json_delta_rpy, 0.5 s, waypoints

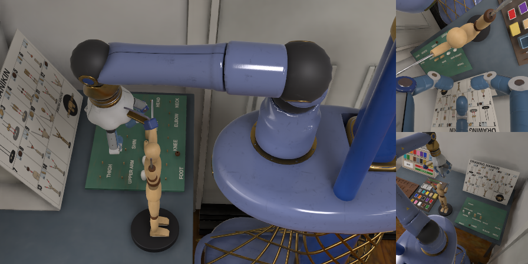R 434 111 370, -7 -27 -96, 85 48 -20, 29, tips 0 -23 132, 20 11 132, -19 11 132. Base. Camera 315 808 1160, -4 -66 -75, -100 1 5

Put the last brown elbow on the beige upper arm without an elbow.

{"arm": {"position": {"x": 41.1, "y": -89.3, "z": -76.1}, "rotation": {"roll": 3.8, "pitch": -3.1, "yaw": -15.4}, "index": {"index_x": 0.1, "index_y": 0.1, "index_z": -0.1}, "middle": {"middle_x": -0.1, "middle_y": 0.1, "middle_z": -0.1}}}
